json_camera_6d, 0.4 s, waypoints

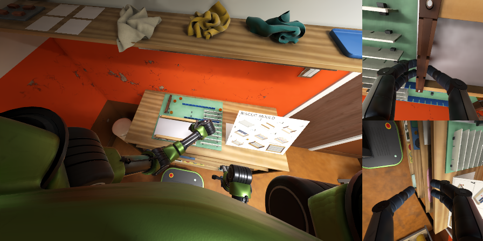R 246 316 719, 7 10 99, 16 -98 8, 31, tips 0 -25 145, 12 24 147, -12 24 147. L 114 76 945, 11 19 97, -98 -13 14, 14, tips 0 14 145, 12 -17 146, -12 -17 146. Base. Camera 1743, 0 -46 -89
{"right": {"position": [0.246, 0.316, 0.719], "rotation": [-0.984, -0.155, 0.083, 0.162, -0.983, 0.085], "gripper": 0.031, "thumb": [0.000, -0.025, 0.145], "index": [0.012, 0.024, 0.147], "middle": [-0.012, 0.024, 0.147]}, "left": {"position": [0.114, 0.076, 0.945], "rotation": [-0.156, 0.972, -0.176, -0.982, -0.133, 0.136], "gripper": 0.014, "thumb": [0.000, 0.014, 0.145], "index": [0.012, -0.017, 0.146], "middle": [-0.012, -0.017, 0.146]}, "base": [0.000, 0.000, 0.000]}

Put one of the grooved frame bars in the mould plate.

{"right": {"position": [0.246, 0.317, 0.719], "rotation": [-0.984, -0.155, 0.083, 0.162, -0.983, 0.085], "gripper": 0.031, "thumb": [0.000, -0.025, 0.145], "index": [0.012, 0.024, 0.147], "middle": [-0.012, 0.024, 0.147]}, "left": {"position": [0.114, 0.079, 0.948], "rotation": [-0.159, 0.971, -0.178, -0.982, -0.138, 0.128], "gripper": 0.000, "thumb": [0.000, -0.002, 0.138], "index": [0.012, -0.002, 0.140], "middle": [-0.012, -0.002, 0.140]}, "base": [0.000, 0.000, 0.000]}
